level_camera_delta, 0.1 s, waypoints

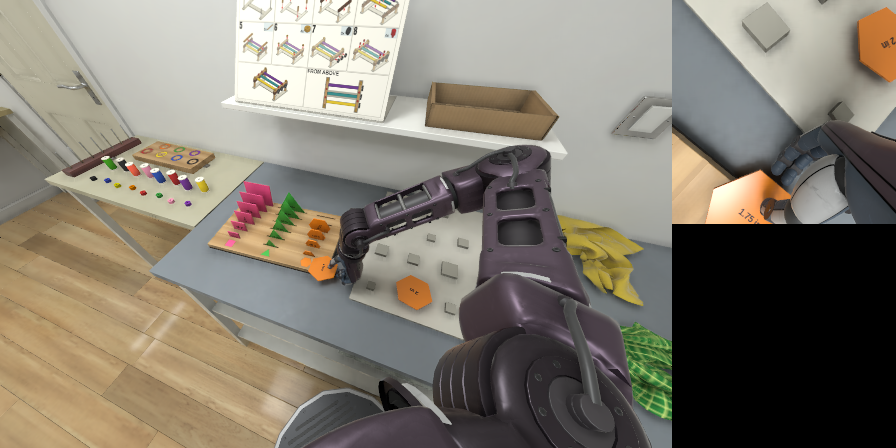R -1 526 322, -65 73 19, 70 68 -21, 21, tips 13 23 104, 20 57 105, 5 55 105, -8 34 55, -18 33 51. Base. Head -28 47. Camera 557, 0 73 68, 100 0 0

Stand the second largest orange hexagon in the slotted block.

R495504501500500500498t500501500i500499500m500499500r500499500l501500500 B500500500 E495501
